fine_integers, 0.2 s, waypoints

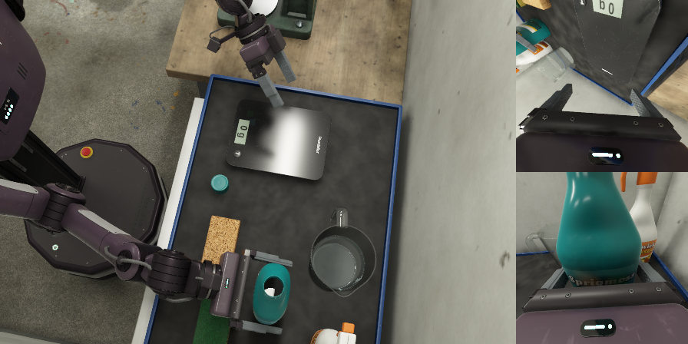R 716 -280 105, 96 0 -26, 0 -100 0, 110. L 653 136 129, 59 -50 -64, 12 83 -54, 110. Camera 687 -364 1016, -6 33 -94, 98 18 0
71631,-27965,10456,-24969,-38,-19040,11000,65253,13552,12866,-828,23848,-7584,11000

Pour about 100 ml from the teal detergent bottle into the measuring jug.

71616,-27970,10465,-24981,-53,-19047,7000,65242,13549,12875,-824,23849,-7580,11000
